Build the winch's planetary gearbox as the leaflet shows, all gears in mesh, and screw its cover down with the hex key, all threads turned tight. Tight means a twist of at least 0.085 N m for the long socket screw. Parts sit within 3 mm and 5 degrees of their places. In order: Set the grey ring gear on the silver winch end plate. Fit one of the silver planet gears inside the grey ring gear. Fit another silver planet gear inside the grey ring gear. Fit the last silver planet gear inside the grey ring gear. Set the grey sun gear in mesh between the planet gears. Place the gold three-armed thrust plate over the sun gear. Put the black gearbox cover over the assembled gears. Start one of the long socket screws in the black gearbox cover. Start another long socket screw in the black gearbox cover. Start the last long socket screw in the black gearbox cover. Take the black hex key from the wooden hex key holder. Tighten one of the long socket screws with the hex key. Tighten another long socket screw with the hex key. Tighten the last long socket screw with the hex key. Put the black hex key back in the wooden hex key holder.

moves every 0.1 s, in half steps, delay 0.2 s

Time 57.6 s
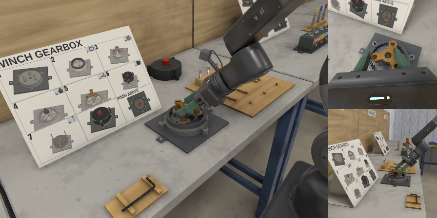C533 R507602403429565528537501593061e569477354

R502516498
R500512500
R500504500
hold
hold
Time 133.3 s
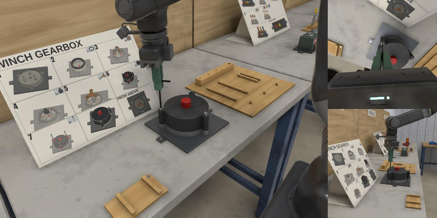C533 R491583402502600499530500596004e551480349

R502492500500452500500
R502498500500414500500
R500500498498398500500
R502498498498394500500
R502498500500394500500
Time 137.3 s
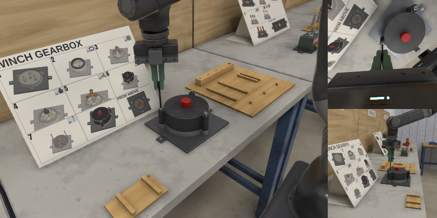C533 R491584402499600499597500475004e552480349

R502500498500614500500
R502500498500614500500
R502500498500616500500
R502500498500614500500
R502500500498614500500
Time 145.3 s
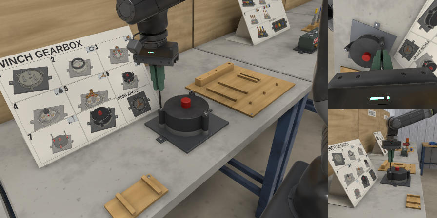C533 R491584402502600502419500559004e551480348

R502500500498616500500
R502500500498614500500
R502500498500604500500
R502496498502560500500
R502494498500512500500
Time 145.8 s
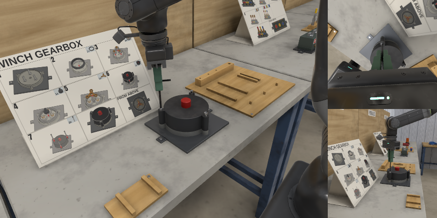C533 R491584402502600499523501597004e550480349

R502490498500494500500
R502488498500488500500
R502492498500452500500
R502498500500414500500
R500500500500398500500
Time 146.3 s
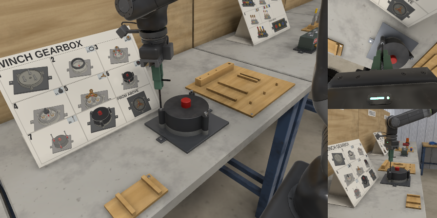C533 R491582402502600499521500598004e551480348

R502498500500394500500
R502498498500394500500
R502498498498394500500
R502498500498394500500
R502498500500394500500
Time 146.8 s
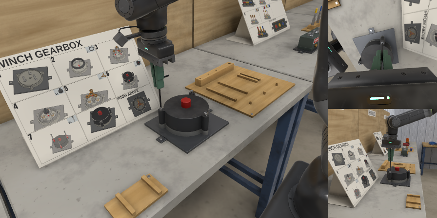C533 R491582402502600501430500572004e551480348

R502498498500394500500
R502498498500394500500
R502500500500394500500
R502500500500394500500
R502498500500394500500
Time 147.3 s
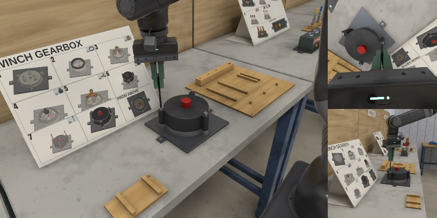C533 R491582402500600502402501478004e552479347

R502498500500394500500
R502498500500394500500
R502500498500394500500
R502500498500394500500
R502498500500394500500
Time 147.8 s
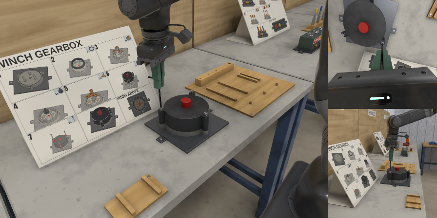C533 R491582402498600501477501403004e553479347

R502498500500394500500
R500498500500394500500
R500498498500394500500
R502498498500394500500
R502500500500394500500
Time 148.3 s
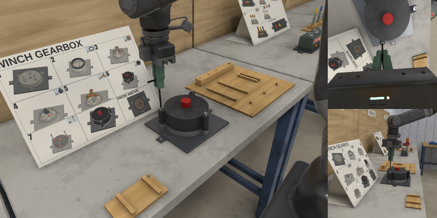C533 R491582402498600499563500422004e552479348

R502500500500394500500
R502498500500394500500
R502498498500402500500
R502502498500438500500
hold
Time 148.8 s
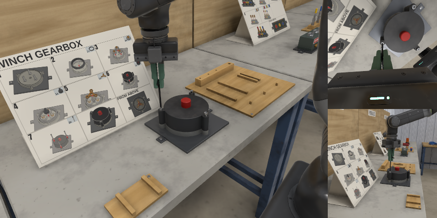C533 R491582402500600498599500512004e552480349

R502504500
R502504500500504500500
R502506498500512500500
R502506498500516500500
hold
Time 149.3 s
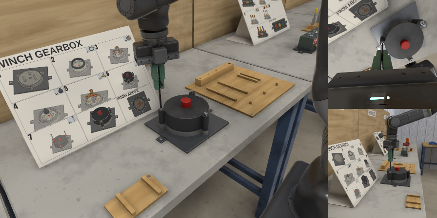C533 R491583402501600498596500527004e551480349

hold
R502500498500548500500
R502500498500596500500
R502500498500610500500
R502500500498612500500
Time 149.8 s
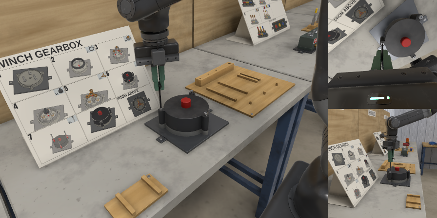C533 R491584402500600499600500496004e551480349

R502500498500612500500
R502500498500610500500
R502500498500610500500
R502500500500612500500
R502500498500612500500
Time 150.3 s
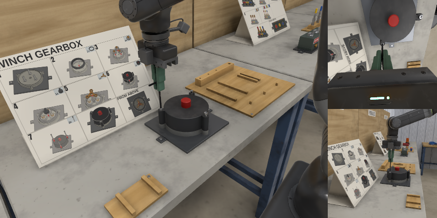C533 R491584402498600500546501411004e552480348

R502500498500612500500
R502500500500612500500
R502500500498612500500
R502500500498612500500
R502500498500612500500
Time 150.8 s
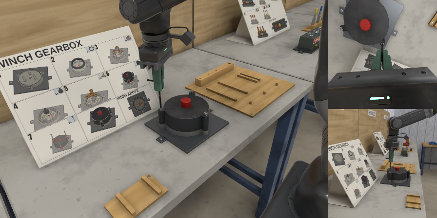C533 R491584402499600502444501417004e552480348

R502500498500610500500
R502500498500610500500
R502500498500612500500
R502500498500612500500
R502500498500612500500
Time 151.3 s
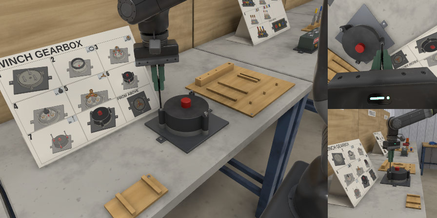C533 R491584402501600502400501509004e551480348

R502500498500608500500
R502500498500584500500
R502500498500558500500
R502500500498548502500
R502500500500542502500
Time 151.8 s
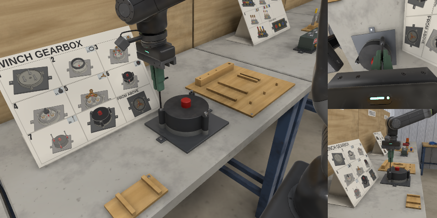C533 R491584402502600501447500585004e550480348

R502500500500526500500
R502500500500510500500
hold
hold
R502500498500486500500
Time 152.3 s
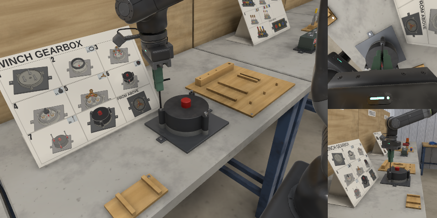C533 R491584402502600500469501595005e550480349

R502496498500472500500
R504480498500474500500
R506468498500478500500
R512474496500458500500
R516488494500434500500
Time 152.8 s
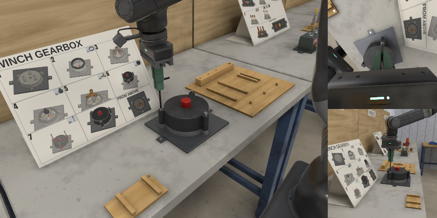C533 R491582402502600500454501589005e552479348

R520496494500418500500
R522498494500408500500
R524498492500402500500
R526498490500398500500
R526498492498396500500
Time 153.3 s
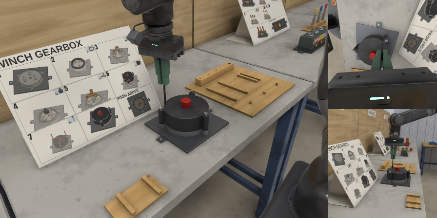C533 R496579400501600502407501537004e557478345

R526498492498396500500
R526500492500396500500
R524498492502396500500
R526498492500396498500
R526498492500396498500
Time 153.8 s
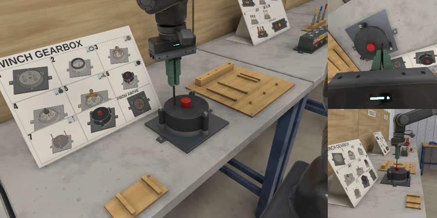C533 R502579398499600502418500442004e564476342

R524500492500396500500
R524500492500396500500
R526500492500394500500
R526500490500394500500
R524498492500396500500
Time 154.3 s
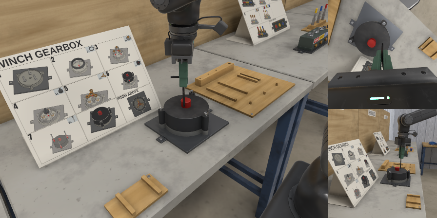C533 R509579396498600501504501400004e569475339

R524498492500396500500
R524498492500396500500
R526500492500396500500
R526500492500396500500
R524498492500398500500
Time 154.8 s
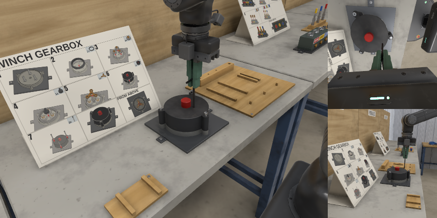C533 R516579394499600499587501450004e573474337

R520498494500408498500
R518502494500420498500
R516508494500434500500
R512512496500448500500
R508508498500470500500
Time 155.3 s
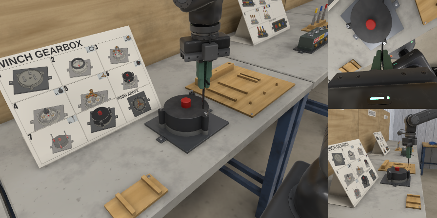C533 R522580391501600498592500539004e576474335

hold
R500500500
hold
hold
hold
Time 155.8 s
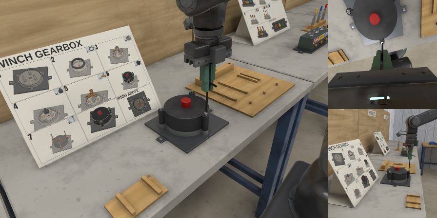C533 R523581391501600498586500550004e576474335

hold
R500500500
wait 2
R500502500
R500506500498502500500
R500506500
R500506502
R502506500
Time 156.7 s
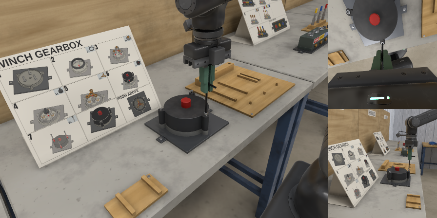C533 R522582392501600497587501549004e575474336

R502506500
hold
hold
R500502500500548500500
R502502500500598500500
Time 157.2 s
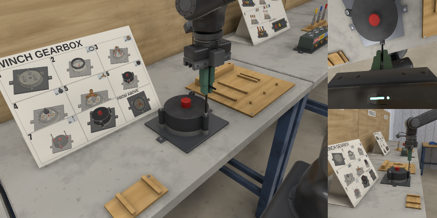C533 R522583392501600497587501549004e575474336

R502502500500614500500
R502502498500614500500
R500502498500614500500
R500502498500614500500
R500502498500614500500
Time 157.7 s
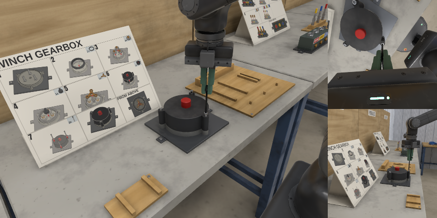C533 R523583392498600498582501443004e576474335

R500502498500616500500
R500502500498616500500
R500502500498614502500
R500502498500614502500
R500502498500614500500
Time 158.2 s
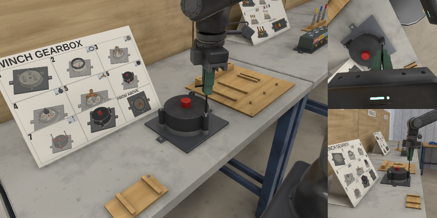C533 R523583391497600501499500400004e577474334

R500502500500614500500
R500502500500614500500
R500502500500614500500
R500502500500614502500
R500502500500614502500
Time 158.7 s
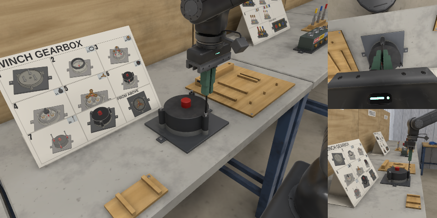C533 R523583391499600503411501455004e577474334

R500502500500614500500
R500502500500614500500
R500502500500614500500
R500502500500614500500
R500502500500614500500
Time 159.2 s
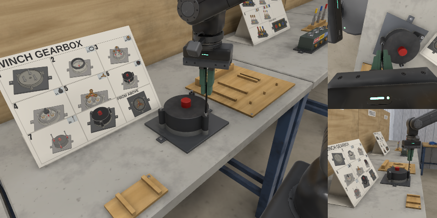C533 R522583391502600502425500566004e576474335

R500502500500614502500
R500502502500614502500
R500502502500614500500
R500500500500606500500
R500498500500560500500
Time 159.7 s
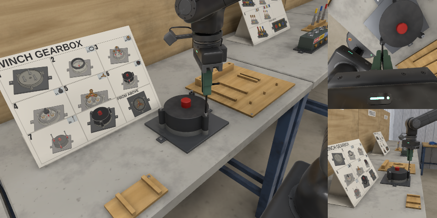C533 R522583392502600499523501597004e574474336

R500494500500512500500
R500490500500494500500
R502490500502486500500
R502494498502452500500
R500498498500414500500
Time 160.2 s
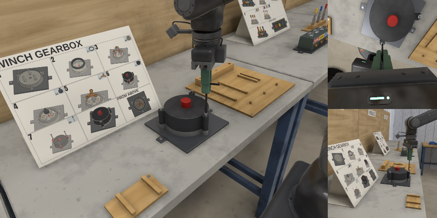C533 R523582392502600499534500594004e575474335

R500498500500398500500
R500498500500396500500
R502500498500394500500
R502500498500394500500
R500500500500394500500
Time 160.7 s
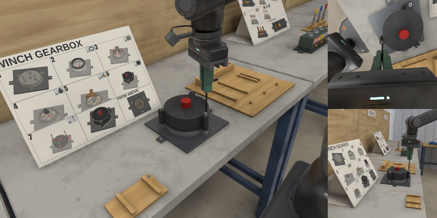C533 R522582391502600502445500584004e576474335

R500500500500394500500
R502500498500394500500
R502500498500394498500
R502500500500394498500
R500500500500394500500
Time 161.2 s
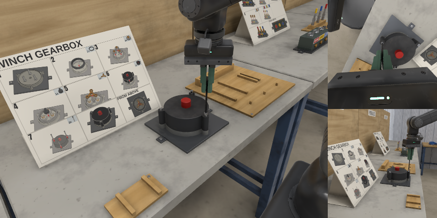C533 R523582391500600503401501487004e577474334

R500498500500394500500
R502498500502394500500
R502500502502394500500
R500500500500394500500
R500498500500394500500
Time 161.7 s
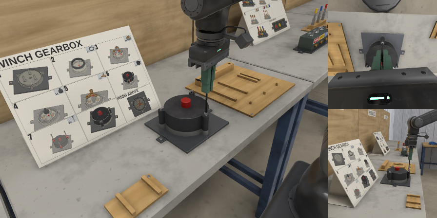C533 R523582391497600502459501409004e578474333

R500498500500394500500
R500500500500394500500
R500500500502394500500
R502500500502394500500
R502500500500394498500
